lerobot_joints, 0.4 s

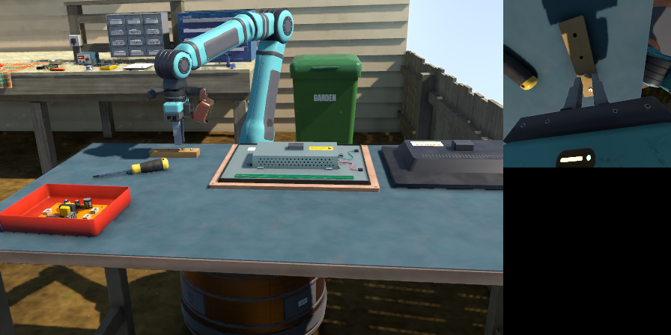R joints 28 -25 127 0 78 -117, 357 -157 901, 0 0 -100, -100 2 0, 19. Base. Camera 1706 240 1296, -93 -12 -33, -12 99 -4
{"j1.pos": 27.9, "j2.pos": -25.1, "j3.pos": 127.5, "j4.pos": -0.1, "j5.pos": 77.6, "j6.pos": -116.9, "grip.pos": 17, "forward.pos": 0.0, "left.pos": 0.0, "turn_left.pos": 0.0}

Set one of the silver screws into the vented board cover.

{"j1.pos": 27.8, "j2.pos": -24.7, "j3.pos": 129.2, "j4.pos": -0.1, "j5.pos": 75.4, "j6.pos": -116.7, "grip.pos": 17, "forward.pos": -0.2, "left.pos": 0.0, "turn_left.pos": 0.0}
